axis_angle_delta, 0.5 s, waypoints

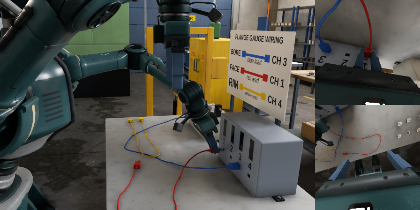R 406 -96 330, 0 0 -100, 0 -100 0, 110. L 578 151 54, 42 4 -91, -10 99 0, 19. Base. Camera 323 -726 440, 7 96 -26, 100 -7 1

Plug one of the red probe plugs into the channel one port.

left position: 2.0 0.1 0.0; rotation: -0.90 -0.44 0.06 0.5; gripper: 0.0
